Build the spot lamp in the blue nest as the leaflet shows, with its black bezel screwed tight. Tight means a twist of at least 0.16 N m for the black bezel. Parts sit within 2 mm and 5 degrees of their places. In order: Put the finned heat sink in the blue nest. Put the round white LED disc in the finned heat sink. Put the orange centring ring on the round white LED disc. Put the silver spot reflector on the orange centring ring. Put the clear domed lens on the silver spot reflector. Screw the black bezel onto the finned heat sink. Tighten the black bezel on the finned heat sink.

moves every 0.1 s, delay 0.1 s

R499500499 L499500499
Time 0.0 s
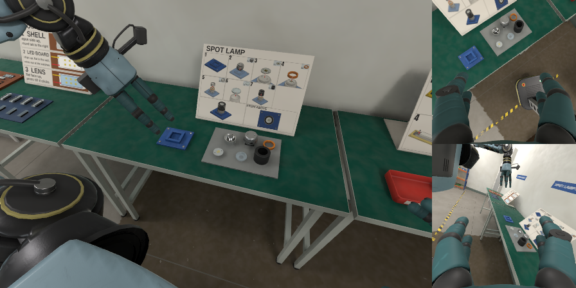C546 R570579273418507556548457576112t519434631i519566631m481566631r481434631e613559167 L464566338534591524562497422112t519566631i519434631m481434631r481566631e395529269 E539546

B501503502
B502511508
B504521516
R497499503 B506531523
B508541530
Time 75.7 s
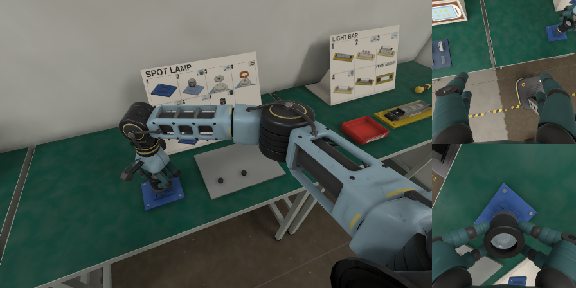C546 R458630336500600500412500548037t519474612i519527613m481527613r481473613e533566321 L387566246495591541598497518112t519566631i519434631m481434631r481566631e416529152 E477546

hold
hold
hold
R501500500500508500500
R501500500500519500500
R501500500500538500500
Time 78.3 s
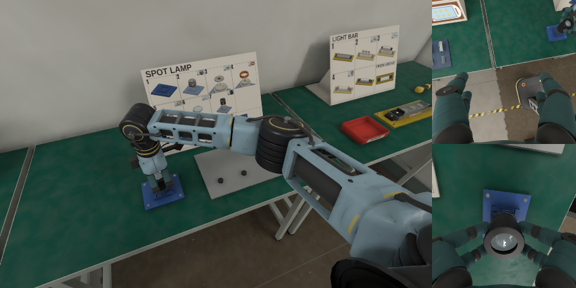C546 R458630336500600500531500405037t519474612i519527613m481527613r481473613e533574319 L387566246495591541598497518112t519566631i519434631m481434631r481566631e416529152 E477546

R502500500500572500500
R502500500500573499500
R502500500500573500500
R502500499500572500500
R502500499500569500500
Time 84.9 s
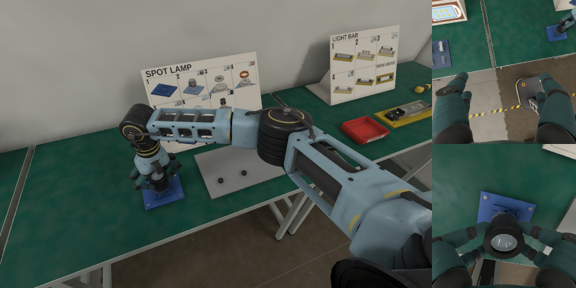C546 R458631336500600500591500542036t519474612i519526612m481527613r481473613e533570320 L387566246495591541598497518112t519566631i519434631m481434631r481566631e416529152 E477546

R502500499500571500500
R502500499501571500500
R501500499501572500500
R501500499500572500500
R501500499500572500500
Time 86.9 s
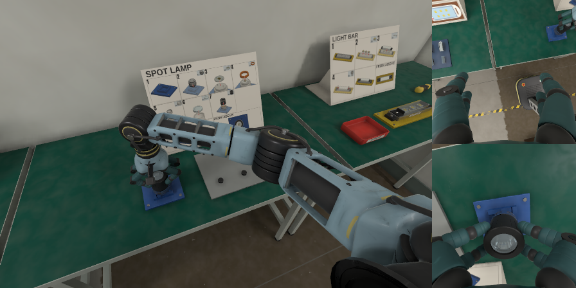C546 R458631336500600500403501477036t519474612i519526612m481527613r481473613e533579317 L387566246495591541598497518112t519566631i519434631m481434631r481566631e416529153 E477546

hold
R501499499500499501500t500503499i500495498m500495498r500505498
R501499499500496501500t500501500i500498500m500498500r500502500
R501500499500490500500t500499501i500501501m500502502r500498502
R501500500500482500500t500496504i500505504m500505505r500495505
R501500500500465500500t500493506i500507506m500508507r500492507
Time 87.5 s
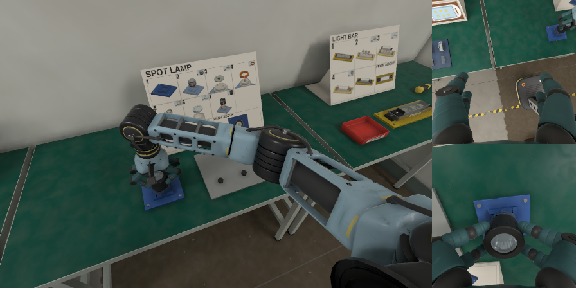C546 R458631336500600500405500468039t519472614i519528614m481529615r481471615e533579317 L387566246495591541598497518112t519566631i519434631m481434631r481566631e416529153 E477546

R501501500500448500500
R501500500500436500500t500495503i500505503m500504502r500496502
R501499499500431500500t500497501i500503501r500498500
R502499499500429500500m500501499
R501499499500429500500t500498500i500502500r500499499
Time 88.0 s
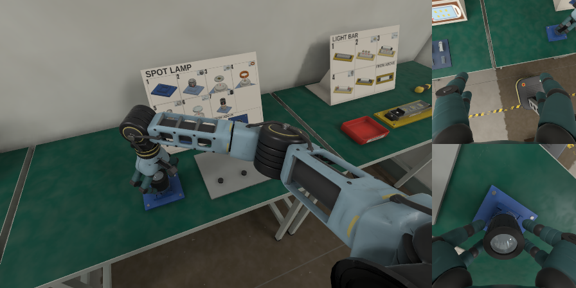C546 R458631336500600500461500408054t519465619i519535619m481535619r481464619e533576318 L387566246495591541598497518112t519566631i519434631m481434631r481566631e416529152 E477546

R501499500500429500500
R501499500500429500500m500501500
R501499500500428501500
R502499499500428500500
R502499499500428500500
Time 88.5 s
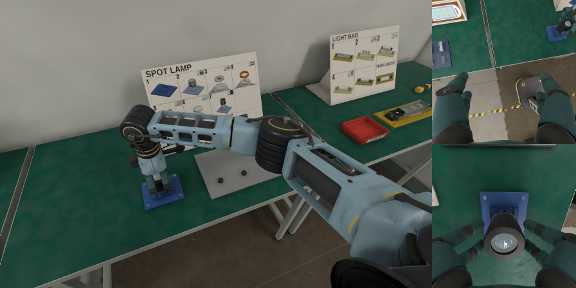C546 R458631336500600500557500418056t519463619i519536619m481536619r481464619e533573319 L387566246495591541598497518112t519566631i519434631m481434631r481566631e416529152 E477546

R501499499500429500500
R501499499500429501500
R501500500500429501500
R501499500500428500500
R501499500500428500500
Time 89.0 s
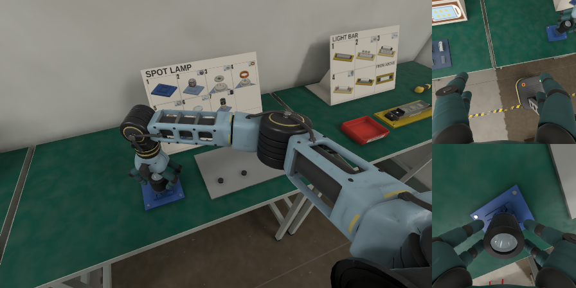C546 R458631336500600500600500504056t519463619i519536619m481536619r481464619e533570320 L387566246495591541598497518112t519566631i519434631m481434631r481566631e416529152 E477546

R501499499500428500500
R501499499500429500500
R502500499500429500500
R501500500500429501500
R501500500500428501500
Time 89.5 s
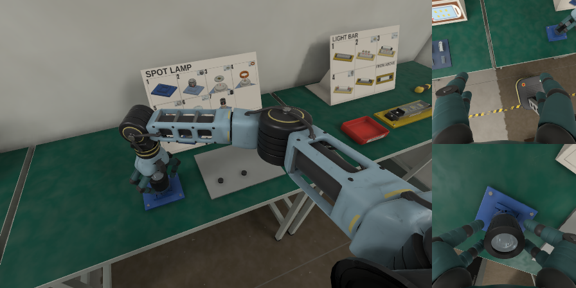C546 R458631336500600500549500587056t519463619i519536619m481536619r481464619e533568320 L387566246495591541598497518112t519566631i519434631m481434631r481566631e416529152 E477546

R501499500500428500500
R501499500500428500500
R501499500500429500500
R501499499500429500500
R502499499500432500500
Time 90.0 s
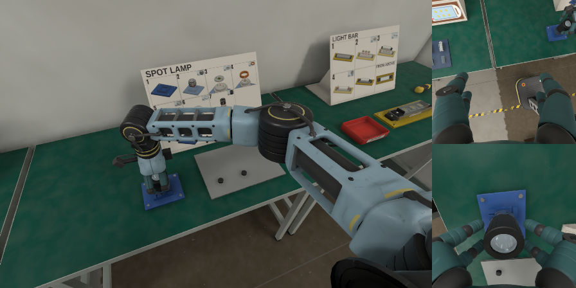C546 R458631336500600500452500588056t519463619i519536619m481536619r481464619e533567321 L387566246495591541598497518112t519566631i519434631m481434631r481566631e416529152 E477546

R502499499500446500500
R501500500500464500500
R501500500500481500500
hold
R501499499500497500500
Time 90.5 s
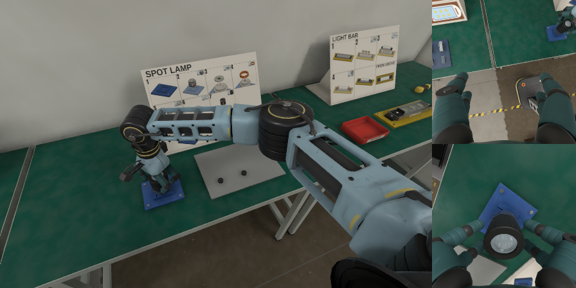C546 R458631336500600500415500553056t519463619i519536619m481536619r481464619e533566321 L387566246495591541598497518112t519566631i519434631m481434631r481566631e416529152 E477546

hold
hold
hold
R501499500500503500500t500512491i500488491m500489491r500511491
R501499500500507500500
R501499500500512500500t500510492i500490492m500490491r500510492
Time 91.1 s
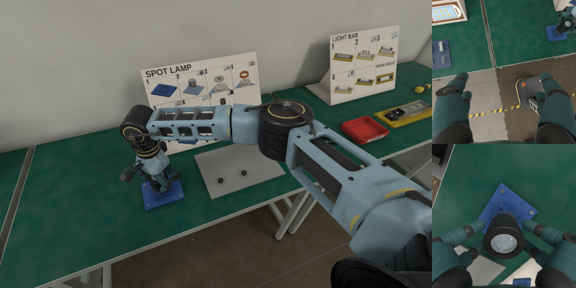C546 R458631336500600500416500555040t519472612i519528613m481529614r481471613e533566321 L387566246495591541598497518112t519566631i519434631m481434631r481566631e416529152 E477546

R501500499500519500500t500500501i500498500m500498500r500502500
R502499499500535500500t500501502i500496501m500496501r500504501
R502499499500551500500t500504500i500493499m500493499r500507499e501506499
R502500500500563500500
R501500500500569500500
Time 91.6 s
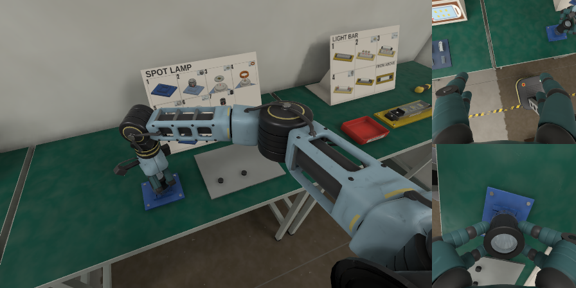C546 R458631336500600500455500589037t519474613i519526613m481527613r481473613e533567320 L387566246495591541598497518112t519566631i519434631m481434631r481566631e416529152 E477546

R502500499500571500500
R501500499500571500500
R502500499501571500500
R502500499501571500500
R502500499501572500500
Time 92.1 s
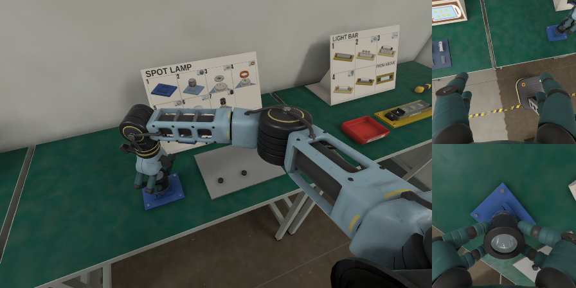C546 R458631336501600500551500586036t519474612i519526613m481527613r481473613e533569320 L387566246495591541598497518112t519566631i519434631m481434631r481566631e416529152 E477546

R501500499500572500500
R501500500500572500500
R501500500500571500500
R502500499500571500500
R502500499501571500500
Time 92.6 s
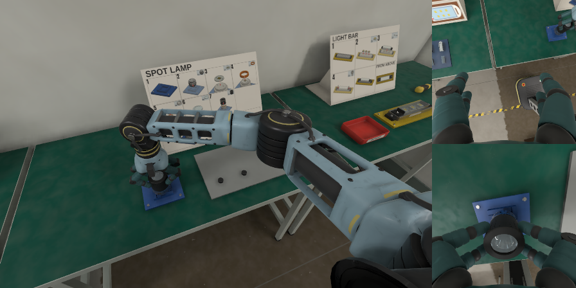C546 R458631336500600500600500493036t519474612i519526613m481527613r481473613e533570320 L387566246495591541598497518112t519566631i519434631m481434631r481566631e416529152 E477546

R502500499501571500500
R502500499500571500500e499509497
R501500499500572500500
R501500499500572500500
R501500499500571500500
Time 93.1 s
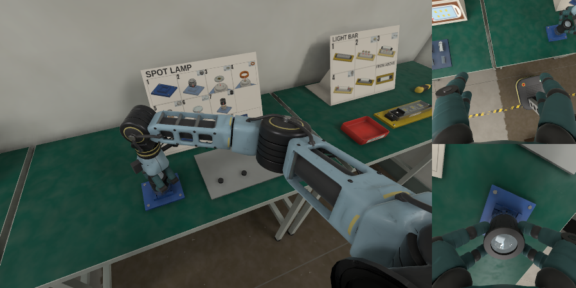C546 R458632336500600500556500417036t519474612i519526613m481527613r481473613e533574319 L387566246495591541598497518112t519566631i519434631m481434631r481566631e416529152 E477546

R501500499500571500500
R501500499500571500500
R501500499500571500500
R501500499500571500500
R502500499500572500500
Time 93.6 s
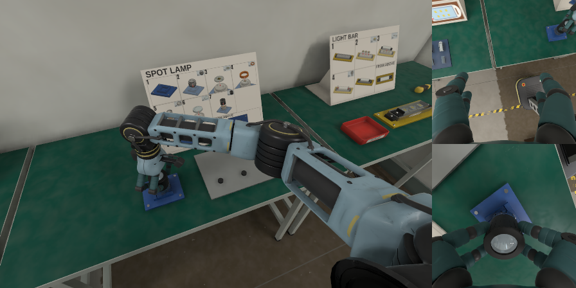C546 R458632336500600500460500408036t519474612i519526613m481527613r481473613e533576318 L387566246495591541598497518112t519566631i519434631m481434631r481566631e416529152 E477546

R502500500500572500500
R501500500500569500500
R501500500500554500500
R501500499500536500500
R501500499500519500500
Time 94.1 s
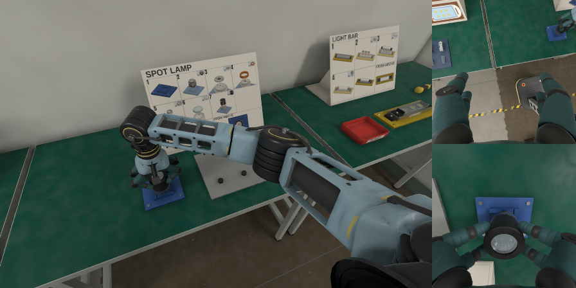C546 R458632336500600500404500473036t519474612i519526613m481527613r481473613e533579317 L387566246495591541598497518112t519566631i519434631m481434631r481566631e416529153 E477546

hold
hold
hold
hold
R502499500500498500500t500503499i500495499m500495499r500505499
R502499500500495500500t500501500i500498500m500498500r500502500
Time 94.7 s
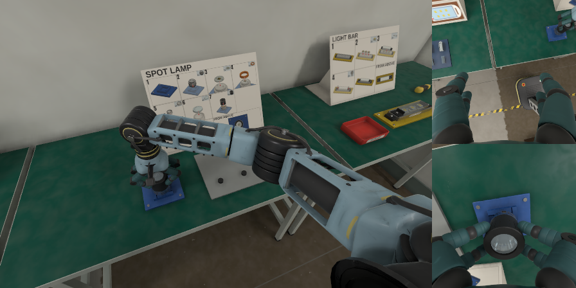C546 R458632336500600500403500476036t519474612i519526613m481527613r481473613e532579316 L387566246495591541598497518112t519566631i519434631m481434631r481566631e416529152 E477546

R501499500500490500500t500499501i500502502m500502502r500498502
R501500499500482500500t500495504i500505504m500505504r500495504
R501500499500465500500t500493506i500507506m500507506r500493506
R501500500500448501500i500506505m500506505r500494505
R501499500500436501500t500496503i500504502m500504502r500496502
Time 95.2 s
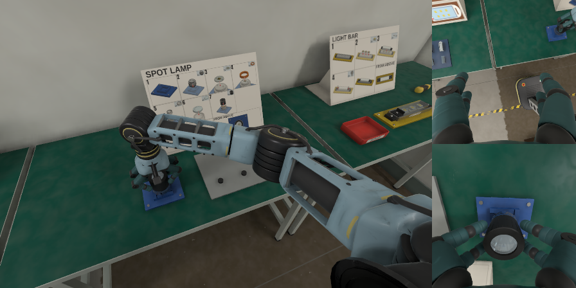C546 R458632336500600500417500445050t519467618i519533619m481534619r481467619e533578317 L387566246495591541598497518112t519566631i519434631m481434631r481566631e416529152 E477546

R502499500500431500500t500497501i500503500m500502500r500497500
R502499499500430500500r500498500
R501499500500429500500t500498500m500501500
R501499499500429500500i500501500m500501500r500499500
R501500500500428500500
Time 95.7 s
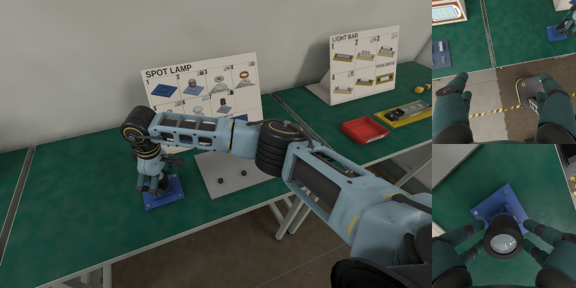C546 R458632336500600500510500401056t519464619i519536619m481536619r481464619e533575318 L387566246495591541598497518112t519566631i519434631m481434631r481566631e416529152 E477546

R501499499500428500500
R501499500500428500500
R501499499500429500500
R501499500500429501500
R502500499500429501500
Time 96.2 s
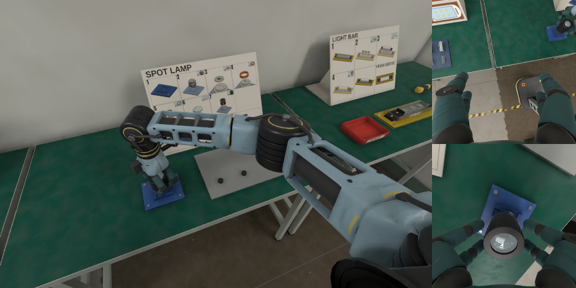C546 R458632336500600500590500456056t519464619i519536619m481536619r481464619e533572319 L387566246495591541598497518112t519566631i519434631m481434631r481566631e416529152 E477546

R502500500500428501500
R501499499500428500500
R501499499500428500500
R501499499500429500500
R501499500500429500500
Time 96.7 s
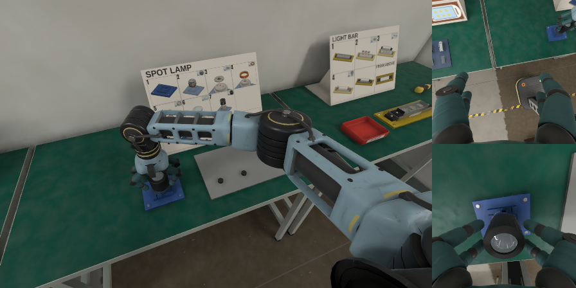C546 R458632335501600500590500544056t519464619i519536619m481536619r481464619e533570320 L387566246495591541598497518112t519566631i519434631m481434631r481566631e416529152 E477546

R501499500500429501500
R501499500500428501500
R502500499500428501500
R501500499500428500500
R501499500500429500500
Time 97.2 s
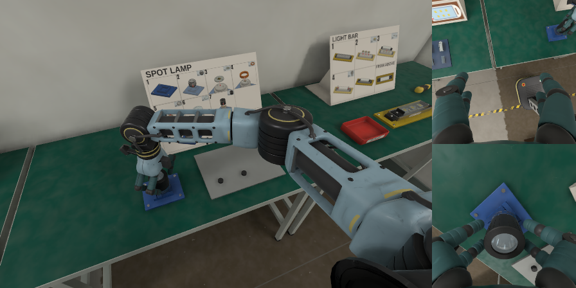C546 R458632335500600500510500599056t519464619i519536619m481536619r481464619e533568320 L387566246495591541598497518112t519566631i519434631m481434631r481566631e416529152 E477546

R501499500500429500500
R501499500500429500500
R501500499500431500500
R501500499500446500500
R501499499500464500500
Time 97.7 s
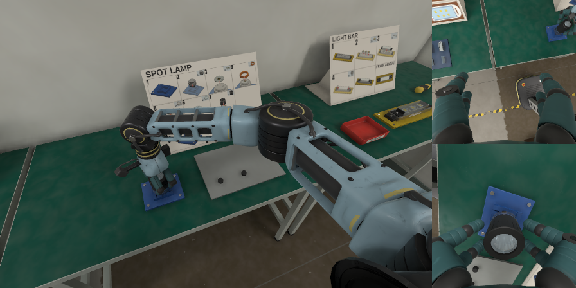C546 R458632336500600500421500562056t519464619i519536619m481536619r481464619e533566321 L387566246495591541598497518112t519566631i519434631m481434631r481566631e416529152 E477546

R501499500500481500500
hold
R502499500500497500500
hold
hold
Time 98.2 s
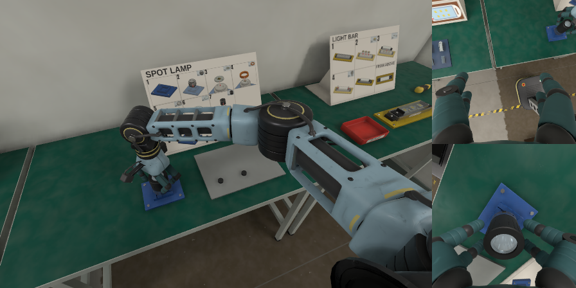C546 R458632336500600500415500552056t519464619i519536619m481536619r481464619e533566321 L387566246495591541598497518112t519566631i519434631m481434631r481566631e416529152 E477546

R501500499
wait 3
R501500499
hold
hold
R501499499500503500500t500512490i500489490m500489490r500512490
R501498499500506500500
R501499500500512500500i500490492m500490492e499504499
R501500500500519500500t500499501i500498500m500498500r500501500
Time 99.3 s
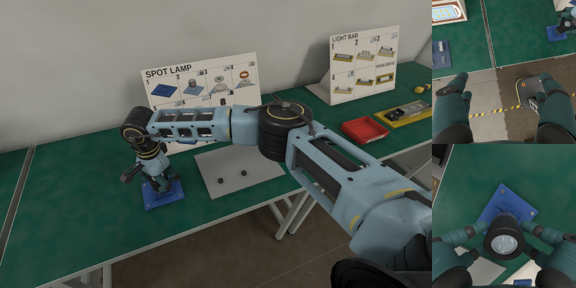C546 R458632335500600500417500555037t519473611i519527612m481528612r481472612e533566320 L387566246495591541598497518112t519566631i519434631m481434631r481566631e416529152 E477546

R501500500500534500500t500501502i500497501m500496500r500504501
R501500499500549500500t500503501i500494500m500492499r500507499
R501499499500560500500r500508498
R501500499500565500500t500504499
R501500499501567500500i500494498
